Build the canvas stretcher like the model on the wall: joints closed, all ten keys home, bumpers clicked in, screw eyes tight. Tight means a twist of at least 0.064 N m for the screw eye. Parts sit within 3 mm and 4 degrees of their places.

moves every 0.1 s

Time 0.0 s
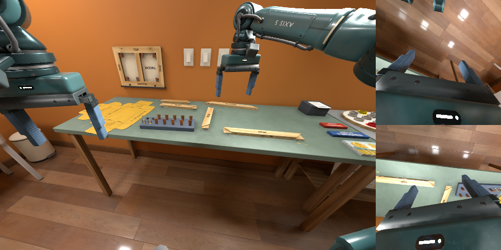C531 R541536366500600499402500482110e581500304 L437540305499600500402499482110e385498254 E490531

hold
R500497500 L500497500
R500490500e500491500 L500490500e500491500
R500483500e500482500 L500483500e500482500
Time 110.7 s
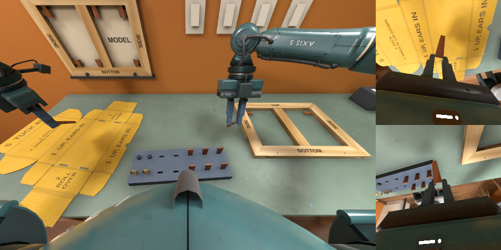C547 R538572321501592462600501504019e597518301 L392572320500600499587499450019e366529252 E500547

R562509521519500500500
R562509521519501500500
R562509521519501501500
R563508521518501500500
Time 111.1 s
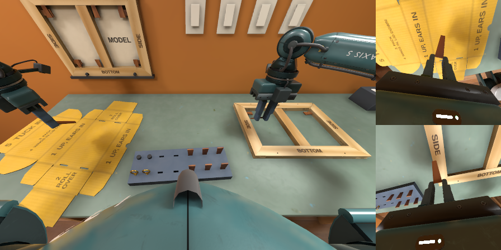C547 R565576330499599488600501503019e616521285 L392572320500600499587499450019e366529252 E500547

R563508521518501500500
R562508522518501500500e526514459
R562508521519501500500e523514457
R562507521519501500500
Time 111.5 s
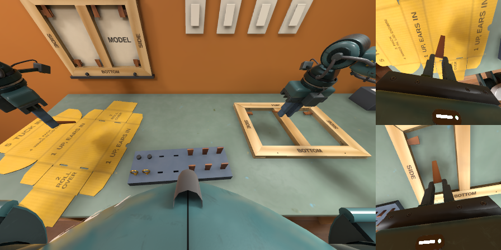C547 R591579339499599515600501502019e628527268 L392572320500600499587499450019e366529252 E500547

R562506521519501500500
R563506521519501499500
R563506521519501499500
R562507521518501500500
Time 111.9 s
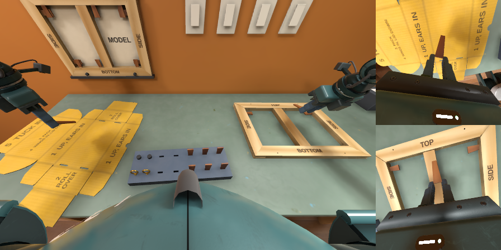C547 R614581347499593538600500501019e633533253 L392572320500600499587499450019e366529252 E500547

R561508521518501500500
R559511520518501500500
R547520516515501500500
R533530511510501500500
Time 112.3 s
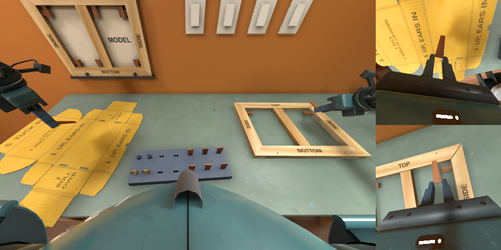C547 R639588355500580560600500500019e634537247 L392572320500600499587499450019e366529252 E500547

R517532507506500500500
R506528504
R500516501
R499506500
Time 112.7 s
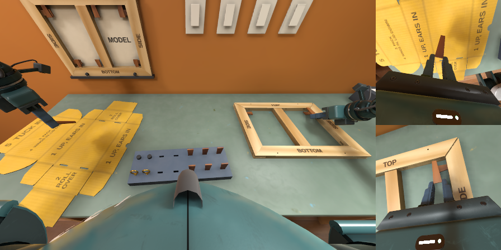C547 R642598356500578563600500500019e634538249 L392572320500600499587499450019e366529252 E500547

hold
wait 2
R502505502500501500509
R505511504500502500500
R504513505
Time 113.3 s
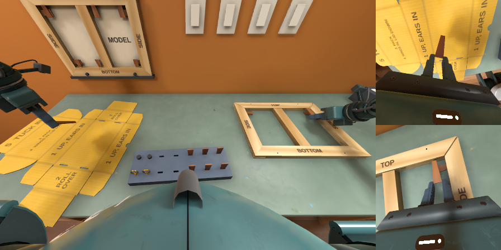C547 R643600357501578563600500498020e634538250 L392572320500600499587499450019e366529252 E500547

R501511505
R500506506500500500509
R500503507
R500502507e498496509 Le501500500
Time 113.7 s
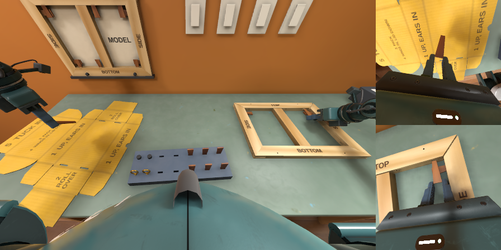C547 R644602360501578563600500498020e633538253 L392572320500600499587499450019e366529252 E500547

R500502507
R500502505
hold
hold
hold
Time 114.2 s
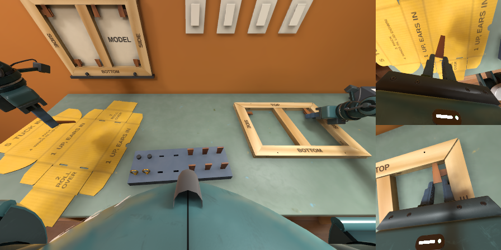C547 R644602361501578563600500498020e633537256 L392571320500600499587499450019e366529252 E500547

hold
R501501505
R501500509500499500500
R501500509
R501500506
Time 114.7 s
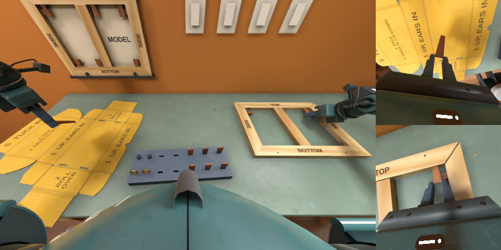C547 R644602364501578563600500499020e632537258 L392571320500600499587499450019e366529252 E500547

hold
R500500501
hold
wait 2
R499500500500500500490
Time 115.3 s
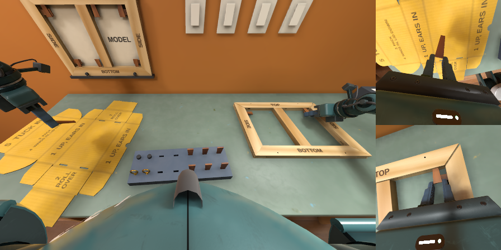C547 R644602365501578563600500499020e632537259 L392571320500600499587499450019e366529252 E500547

R499500500500500500510
hold
hold
hold
hold
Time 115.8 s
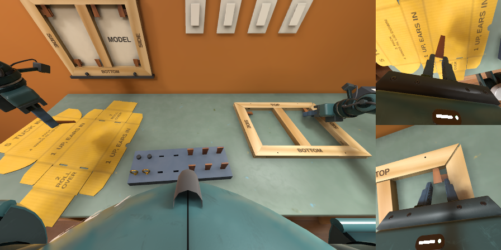C547 R644602365501578563600500499030e632537259 L392571320500600499587499450019e366529252 E500547

R500500500500500500491
hold
hold
hold
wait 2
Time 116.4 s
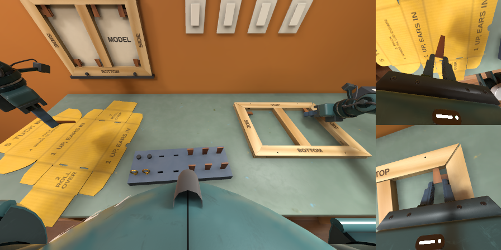C547 R644602365501578563600500499021e632537259 L392571320500600499587499450019e366529252 E500547

R500489500
R500477500
R500467499
R499463499499500500500
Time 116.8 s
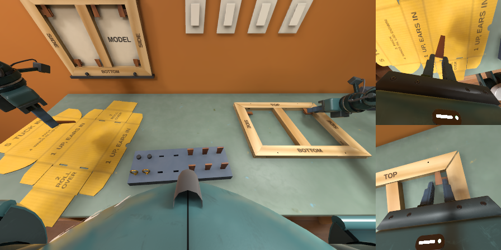C547 R644596365501578563600500499021e632535257 L392571320500600499587499450019e366529252 E500547

R494462497497500500500
R485466493495500500513
R469477485490500500500
R454488477485499500500
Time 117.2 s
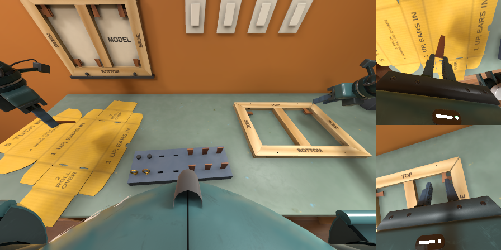C547 R640581362501581559600500499031e633533255 L392571320500600499587499450019e366529252 E500547

R444496473482499500500
R440501471480499501500
R439503470480499501500e495489516
R438503469480499500500e493488521
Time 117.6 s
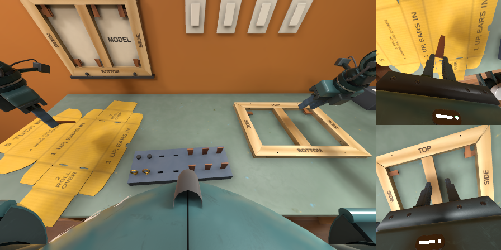C547 R617579351500593536600500500034e632531258 L392571320500600499587499450019e366529252 E500547

R438502468479499500500e491486524
R437502468479499500500
R438501469479499500500
R438502469479499500500
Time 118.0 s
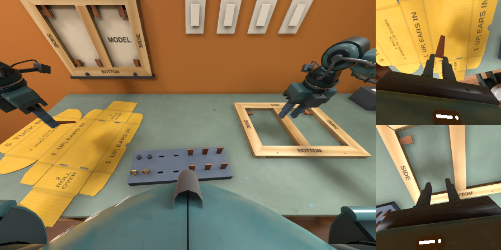C547 R588580336501600504600499501034e627525269 L392572320500600499587499450019e366529252 E500547

R438501469479499501500e478485536
R438500469479499501500
R438499469480499500500
R438500468480498500500
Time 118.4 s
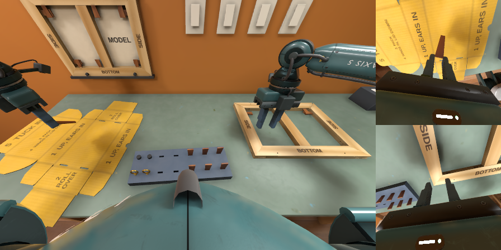C547 R562580323501597475600499503034e616520285 L392572320500600499587499450019e366529252 E500547

R438499469480499500500
R439498469479499500500
R439498470479499500500e455500535
R439498470480499500500
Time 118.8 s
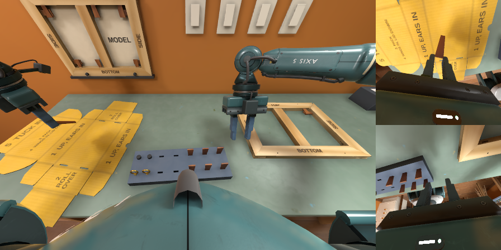C547 R537579310503585448600500505034e599520301 L392572320500600499587499450019e366529252 E500547

R439497470480500500500
R440497470480500500500
R442499472481499500500
R447503475483499500500
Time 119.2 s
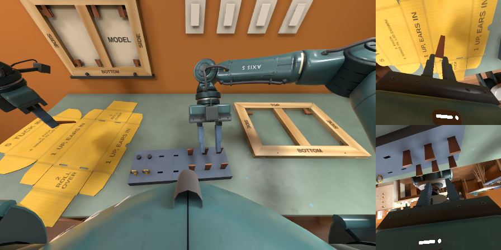C547 R512578298505568426600500507034e578525312 L392572320500600499587499450019e366529252 E500547

R464511483488500500500
R482518491494501500500
R495514497
R499506500
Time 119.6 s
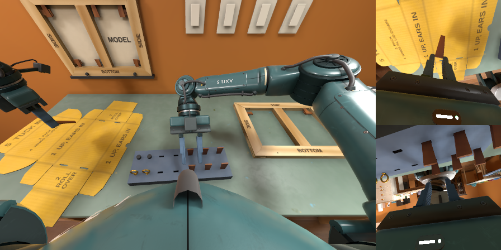C547 R502583293505558419600500507034e569532315 L392572320500600499587499450019e366529252 E500547

hold
R500500501500500500500
hold
hold
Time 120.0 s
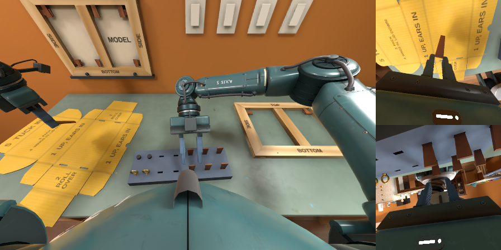C547 R502583293505559419600500507034e569532315 L392572320500600499587499450019e366529252 E500547

R500508501500500500495
R500516501499500500500
R501518501
R501515501
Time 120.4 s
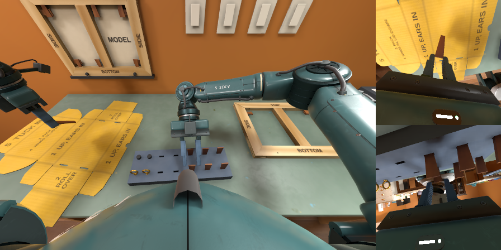C547 R502588293505558418600500507029e568535315 L392572320500600499587499450019e366529252 E500547

R500509501
R500504500
hold
R500500500500500500471
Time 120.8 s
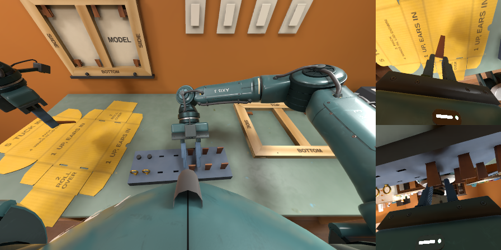C547 R502590293505558419600500507029e568536315 L392572320500600499587499450019e366529252 E500547

R500500500
hold
hold
hold
hold
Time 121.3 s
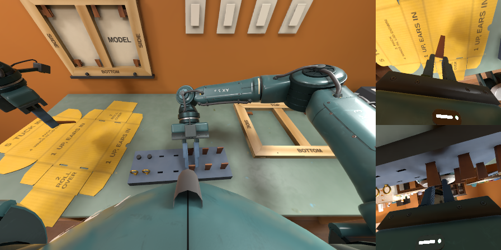C547 R502591293505558419600500507019e568536315 L392572320500600499587499450019e366529252 E500547

R500489500
R500477500
R502468500501499500500
R505464501502498500500e506475497
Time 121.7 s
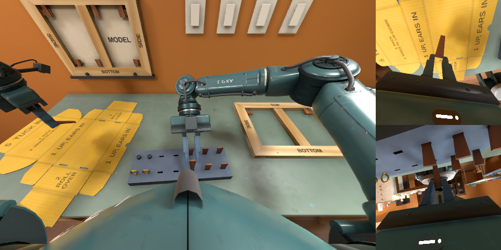C547 R503581293506559419600500507019e569532315 L392572320500600499587499450019e366529252 E500547

R512465504506495501500
R521470508510490501500
R534481513516484503500
R544492517521479505500
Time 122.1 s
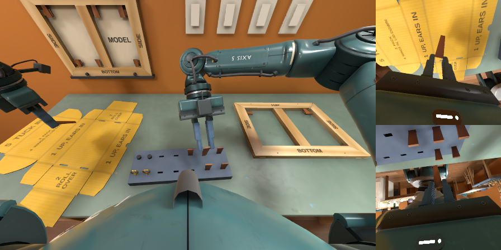C547 R511571297514570430598501521019e574521312 L392572320500600499587499450019e366529252 E500547

R550502521524476508500
R552509523525474510500
R551512523524474512500
R550512523523474514500e558503467
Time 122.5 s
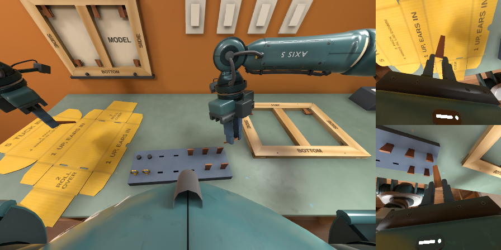C547 R535574307520593470581501558019e593517304 L392572320500600499587499450019e366529252 E500547

R549512522521474517500e563510457
R548511522519474519500
R547511521517474521500
R546510519516474522500
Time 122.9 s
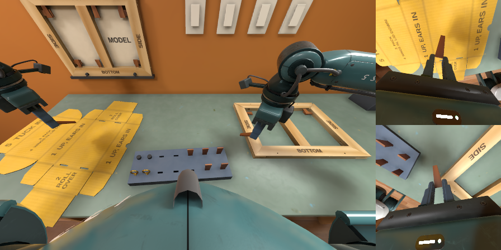C547 R552578315500600498558502582019e619524282 L392572320500600499587499450019e366529252 E500547

R545510518513474523500
R545509517511474524500
R545511516508474525500
R544513514507475525500
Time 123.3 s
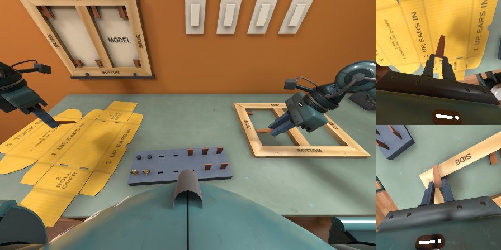C547 R571582322464593507524502597019e632535255 L392572320500600499587499450019e366529252 E500547

R536522511505479521500
R526530507503484516500
R514532504501490509500
R506527501
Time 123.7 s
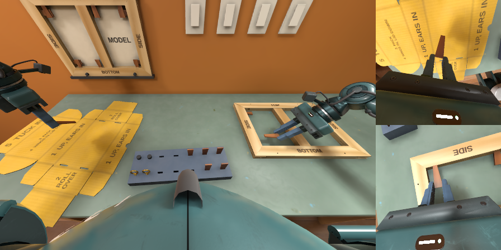C547 R583595326441581500501500600019e633538253 L392572320500600499587499450019e366529252 E500547

R501516500
hold
hold
hold
hold
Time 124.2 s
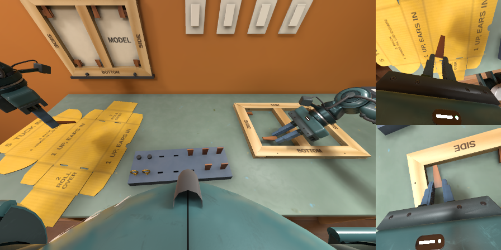C547 R583597326441581500501500600019e633539253 L392572320500600499587499450019e366529252 E500547

R499506497499498500509
R498512495498496500500
R496513495
R495510498
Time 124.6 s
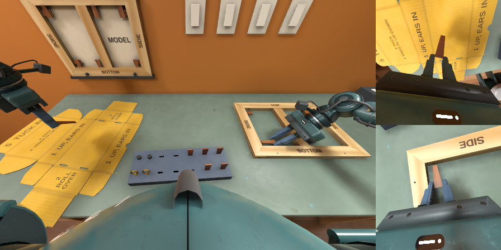C547 R582602324441581497497502600020e633539255 L392572320500600499587499450019e366529252 E500547

R494506500500500500509
R493503500
R492502500
R492502499
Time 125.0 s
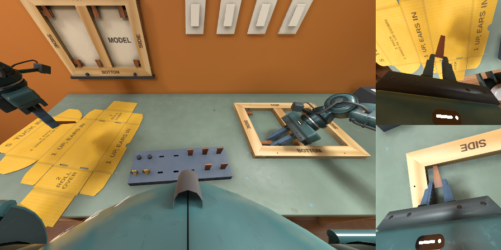C547 R579602324441581497497502600020e632539255 L392572320500600499587499450019e366529252 E500547

hold
R498502500
R499502500
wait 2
R494501500
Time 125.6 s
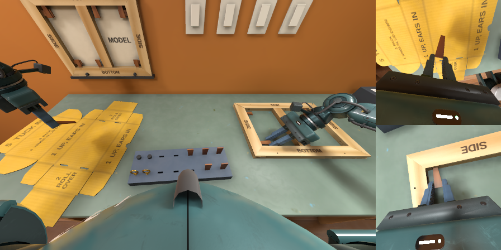C547 R579602324441581497497502600020e632540256 L392572320500600499587499450019e366529252 E500547

R490500500
R491500500500500500500
R495500500
R497500500
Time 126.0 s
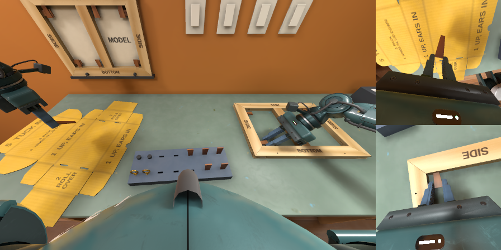C547 R575602324441581497497502600020e632540256 L392572320500600499587499450019e366529252 E500547

hold
R500500500
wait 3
R500500500500500500490
R500500500500500500510
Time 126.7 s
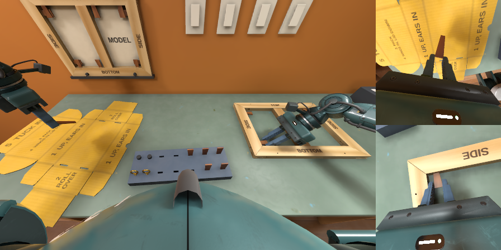C547 R575602324441581497497502600020e632540256 L392572320500600499587499450019e366529252 E500547

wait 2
R500500500
hold
R500500500500500500491
hold
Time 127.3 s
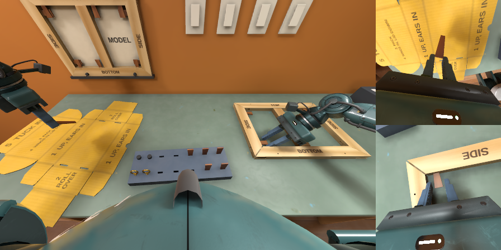C547 R575602324441581497497502600030e632540256 L392572320500600499587499450019e366529252 E500547

hold
hold
hold
R500489500
R500478500
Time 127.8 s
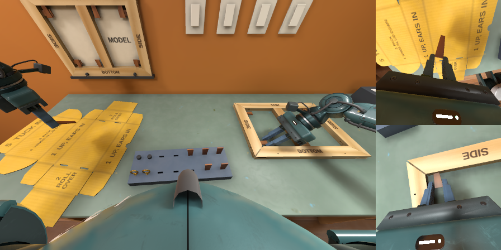C547 R575601324441581497497502600021e632539256 L392572320500600499587499450019e366529252 E500547

R500469500
R499465500500501500500
R495464500500503497500
R489467499500506493513
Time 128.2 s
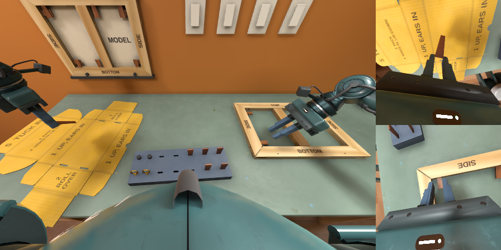C547 R575587324442582498499502600021e633537254 L392572320500600499587499450019e366529252 E500547

R479476498499513486500e498489506 Le500500499
R470486497497520480500
R463493496496524477500
R461499494494525476500
